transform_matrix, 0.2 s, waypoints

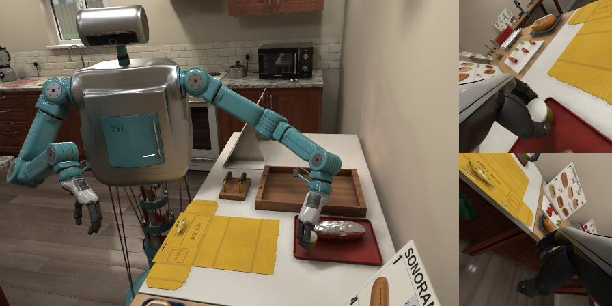R 407 -98 117, 23 -18 -96, 60 80 0, 59, tips 15 10 124, 21 84 125, 4 84 125. L 465 539 51, 0 0 -100, -86 51 0, 38, tips 15 -19 124, 21 -72 125, 4 -72 125. Base. Camera 1200 327 670, -91 1 -41, 4 100 -7
right matrix: -0.765 0.602 0.229 0.407 0.576 0.798 -0.176 -0.098 -0.289 -0.003 -0.957 0.117; gripper: 0.059; thumb: 0.015 0.010 0.124; index: 0.021 0.084 0.125; middle: 0.004 0.084 0.125
left matrix: -0.507 -0.862 -0.001 0.465 -0.862 0.507 -0.002 0.539 0.002 0.000 -1.000 0.051; gripper: 0.038; thumb: 0.015 -0.019 0.124; index: 0.021 -0.072 0.125; middle: 0.004 -0.072 0.125
base: 0.000 0.000 0.000

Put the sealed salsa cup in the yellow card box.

right matrix: -0.765 0.602 0.230 0.407 0.576 0.798 -0.176 -0.098 -0.289 -0.002 -0.957 0.117; gripper: 0.060
left matrix: -0.508 -0.862 -0.001 0.464 -0.862 0.508 -0.003 0.524 0.003 0.000 -1.000 0.088; gripper: 0.022; thumb: 0.016 -0.030 0.122; index: 0.021 -0.066 0.124; middle: 0.005 -0.068 0.124
